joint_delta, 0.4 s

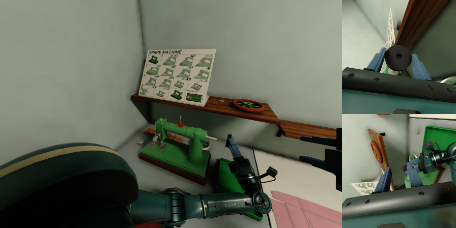R joints 65 29 -45 128 45 -87 -50, 476 -32 1154, 72 48 -50, -41 -29 -86, 37. L joints 33 -5 -45 63 -106 -99 -155, 546 144 1025, 42 71 57, 69 17 -71, 58. Torso joints 401. Base. Head 44 27. Camera 95 64 1358, 64 62 -46, 70 -72 0

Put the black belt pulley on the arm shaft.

R499501501501501501499500 L502495512461491467502490 B500500500 E500500
